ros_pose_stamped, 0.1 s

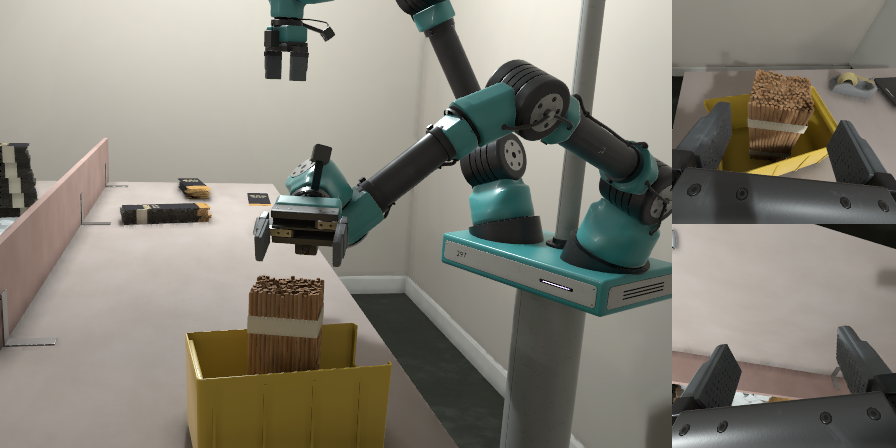R 572 -341 453, 0 0 -100, 0 100 0, 94. L 914 269 234, 63 72 -30, 75 -66 0, 94. Camera 1425 1062 472, -57 -79 -21, -82 58 5
right_pose: {position: {x: 0.5722, y: -0.3410, z: 0.4531}, orientation: {x: 0.000, y: -1.000, z: 0.000, w: 0.000}}
right_gripper: {position: 0.0940}
left_pose: {position: {x: 0.9136, y: 0.2691, z: 0.2338}, orientation: {x: -0.735, y: -0.330, z: -0.540, w: 0.245}}
left_gripper: {position: 0.0940}

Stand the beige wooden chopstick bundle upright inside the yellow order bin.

left_pose: {position: {x: 0.9078, y: 0.2625, z: 0.2460}, orientation: {x: -0.735, y: -0.330, z: -0.539, w: 0.246}}
